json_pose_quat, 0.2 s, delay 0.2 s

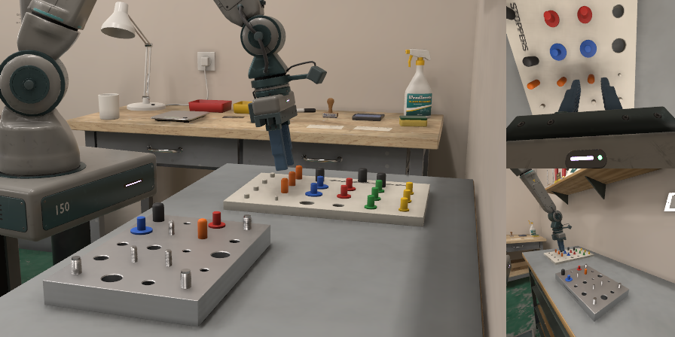R 477 173 74, 18 3 -98, 15 -99 0, 31. Camera 941 -878 315, -44 87 -22, 89 45 0
{"arm": {"position": [0.477, 0.173, 0.074], "rotation": [0.007, -0.993, -0.074, -0.089], "gripper": 0.031}}

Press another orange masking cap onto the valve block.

{"arm": {"position": [0.477, 0.172, 0.053]}}
